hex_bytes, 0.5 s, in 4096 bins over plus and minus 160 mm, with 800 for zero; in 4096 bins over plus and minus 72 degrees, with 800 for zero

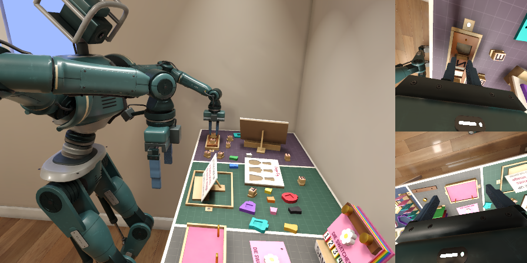R -84 313 578, 0 100 0, 11 0 99, 110. L 88 508 1369, -2 100 1, 99 2 -11, 24. Base. Camera 1364, 0 34 94, 100 0 0

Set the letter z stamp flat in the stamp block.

8008008008008008000007FA80384F800800800E25800800800
